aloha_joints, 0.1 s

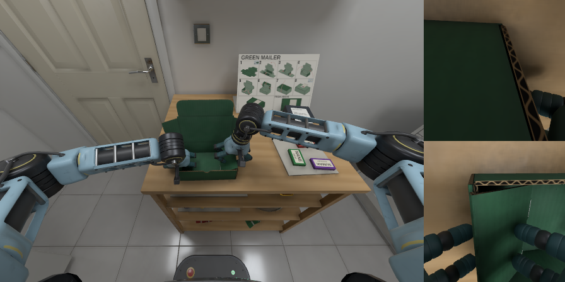R joints 82 37 -87 106 -98 79 157, 462 -69 41, 10 16 -98, -5 99 16, 36, tips 19 -26 111, 19 26 111, -19 26 110, -19 -26 111. L joints 71 41 -86 118 -131 89 171, 470 128 5, 40 10 -91, -9 99 7, 4, tips 19 9 108, 19 -12 106, -19 -12 108, -19 8 107. Torso joints 663. Base. Head 0 47. Camera 131 0 502, 68 0 -73, 0 -100 0
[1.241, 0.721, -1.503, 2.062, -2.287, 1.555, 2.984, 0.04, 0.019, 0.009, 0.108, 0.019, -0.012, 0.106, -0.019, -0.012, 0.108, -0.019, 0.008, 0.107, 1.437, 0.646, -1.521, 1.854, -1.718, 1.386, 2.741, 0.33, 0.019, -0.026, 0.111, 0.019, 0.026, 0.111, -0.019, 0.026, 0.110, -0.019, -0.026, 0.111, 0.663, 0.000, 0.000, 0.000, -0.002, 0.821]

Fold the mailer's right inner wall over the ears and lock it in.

[1.235, 0.718, -1.515, 2.062, -2.315, 1.550, 2.999, 0.00, 0.019, 0.003, 0.104, 0.019, -0.008, 0.104, -0.019, -0.004, 0.102, -0.019, -0.001, 0.100, 1.438, 0.645, -1.524, 1.854, -1.729, 1.384, 2.743, 0.33, 0.019, -0.026, 0.111, 0.019, 0.026, 0.110, -0.019, 0.024, 0.110, -0.019, -0.026, 0.111, 0.662, 0.000, 0.000, 0.000, 0.001, 0.820]
